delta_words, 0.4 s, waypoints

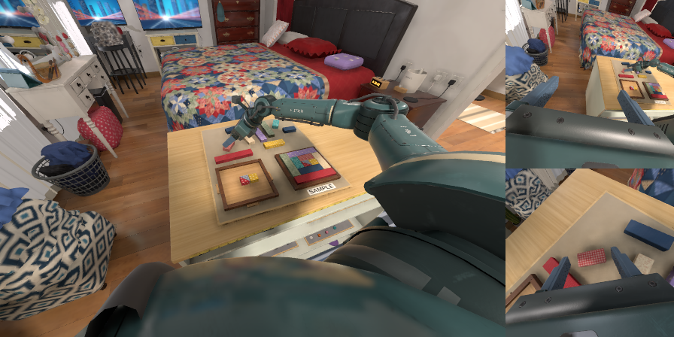R -89 401 559, -63 75 21, 32 0 95, 76. L -352 50 -60, -17 45 88, 98 1 19, 110. Base. Head -30 46. Camera 1259, 0 72 70, 100 0 0

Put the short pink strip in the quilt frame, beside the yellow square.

R left 10 down 21 away 4 B500500500 E500500
